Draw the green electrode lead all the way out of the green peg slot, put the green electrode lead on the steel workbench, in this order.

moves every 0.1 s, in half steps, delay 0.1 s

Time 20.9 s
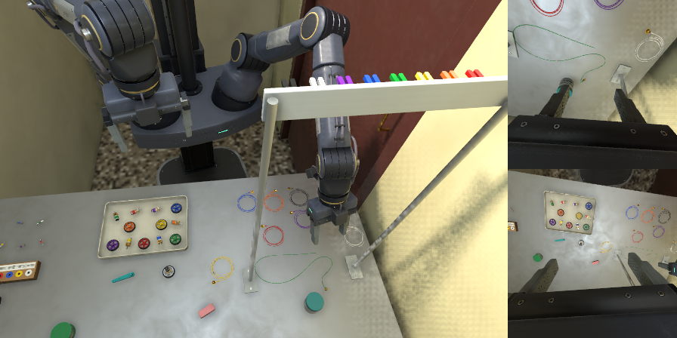C554 R460614345500600500594500534110e410572403 L558686328512594468594500534070e547597418

hold
hold
hold
hold
hold
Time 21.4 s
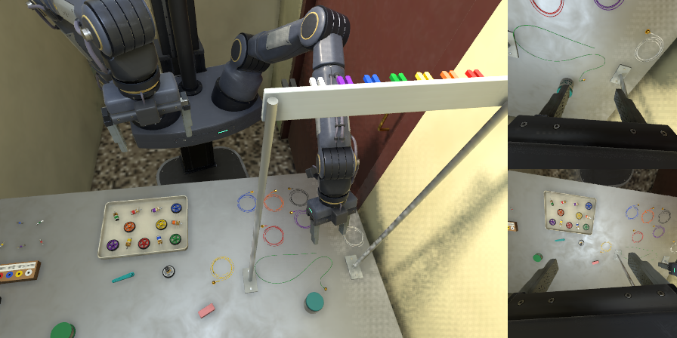C554 R460614345500600500594500534110e410572403 L558686328512594468594500534070e547597418

hold
hold
hold
hold
hold
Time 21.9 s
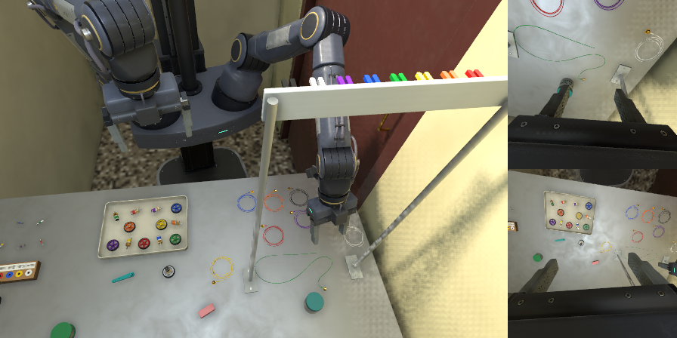C554 R460614345500600500594500534110e410572403 L558686328512594468594500534070e547597418

hold
hold
hold
hold
hold
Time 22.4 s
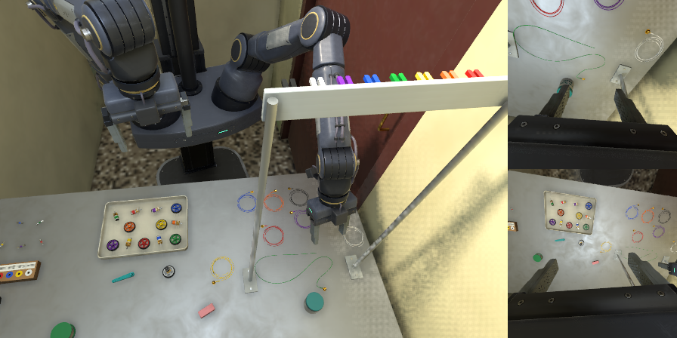C554 R460614345500600500594500534110e410572403 L558686328512594468594500534070e547597418

hold
hold
hold
hold
hold
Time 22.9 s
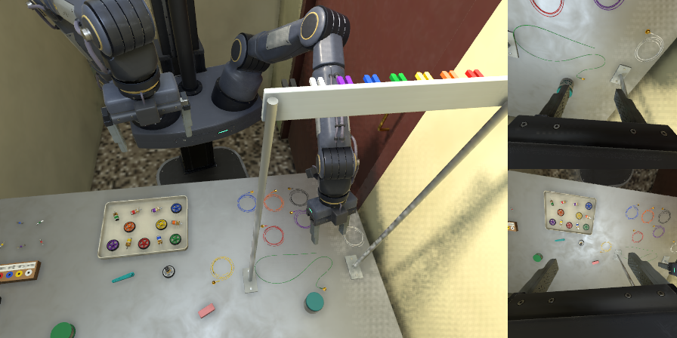C554 R460614345500600500594500534110e410572403 L558686328512594468594500534070e547597418

hold
hold
hold
hold
hold
